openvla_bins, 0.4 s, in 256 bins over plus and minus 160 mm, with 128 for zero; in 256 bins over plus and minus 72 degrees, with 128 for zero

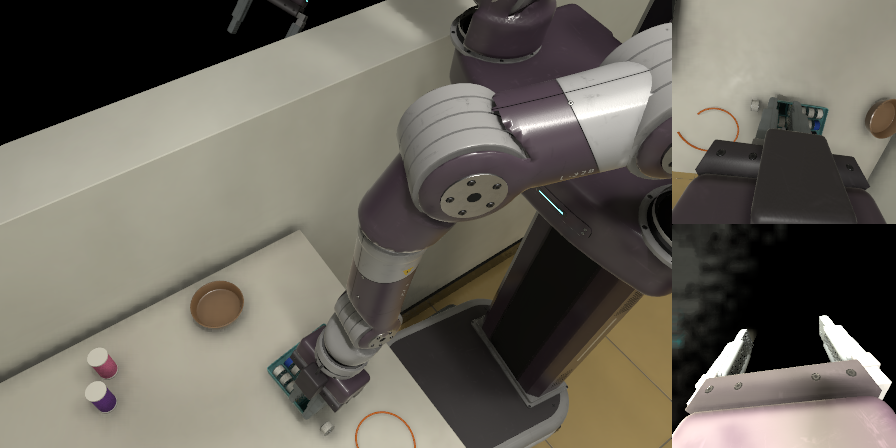R -148 -347 1056, -49 82 30, -86 -50 -4, 94. L -43 255 803, -36 66 66, -65 -68 33, 20. Camera 856, 1 -59 -80

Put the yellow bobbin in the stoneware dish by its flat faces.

128 128 128 128 128 128 255 119 122 138 132 125 130 54
